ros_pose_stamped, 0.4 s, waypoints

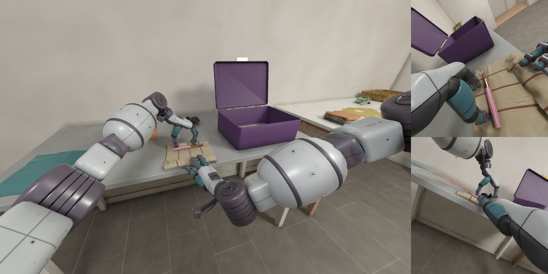R 703 -129 751, 45 12 -89, 89 -2 45, 35, tips 73 128 92, 38 177 120, 6 189 126. L 962 -112 821, 1 -2 -100, -15 99 -2, 71, tips 20 -10 153, 29 -101 154, 6 -102 155. Base. Head -16 28. Camera 277 -25 1215, 85 -24 -47, -28 -96 0
right_pose: {position: {x: 0.7034, y: -0.1290, z: 0.7508}, orientation: {x: 0.684, y: 0.689, z: 0.205, w: 0.122}}
right_gripper: {position: 0.0349}
right_thumb: {thumb_x: 0.0726, thumb_y: 0.1280, thumb_z: 0.0917}
right_index: {index_x: 0.0376, index_y: 0.1772, index_z: 0.1196}
right_middle: {middle_x: 0.0065, middle_y: 0.1894, middle_z: 0.1259}
left_pose: {position: {x: 0.9618, y: -0.1116, z: 0.8209}, orientation: {x: -0.074, y: 0.997, z: -0.011, w: 0.005}}
left_gripper: {position: 0.0711}
left_thumb: {thumb_x: 0.0204, thumb_y: -0.0102, thumb_z: 0.1533}
left_index: {index_x: 0.0294, index_y: -0.1013, index_z: 0.1544}
left_middle: {middle_x: 0.0057, middle_y: -0.1022, middle_z: 0.1547}
base: {forward: 0.0000, left: 0.0000, turn_left: 0.000}
head: {pan: -0.281, tilt: 0.485}

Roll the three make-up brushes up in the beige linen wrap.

right_pose: {position: {x: 0.6971, y: -0.1284, z: 0.7493}, orientation: {x: 0.685, y: 0.689, z: 0.203, w: 0.120}}
right_gripper: {position: 0.0339}
right_thumb: {thumb_x: 0.0721, thumb_y: 0.1282, thumb_z: 0.0917}
right_index: {index_x: 0.0375, index_y: 0.1771, index_z: 0.1197}
right_middle: {middle_x: 0.0062, middle_y: 0.1878, middle_z: 0.1276}
left_pose: {position: {x: 0.9627, y: -0.1111, z: 0.8169}, orientation: {x: -0.075, y: 0.997, z: -0.016, w: 0.006}}
left_gripper: {position: 0.0691}
left_thumb: {thumb_x: 0.0213, thumb_y: -0.0117, thumb_z: 0.1534}
left_index: {index_x: 0.0295, index_y: -0.1010, index_z: 0.1544}
left_middle: {middle_x: 0.0057, middle_y: -0.1025, middle_z: 0.1546}
base: {forward: 0.0001, left: 0.0000, turn_left: 0.000}
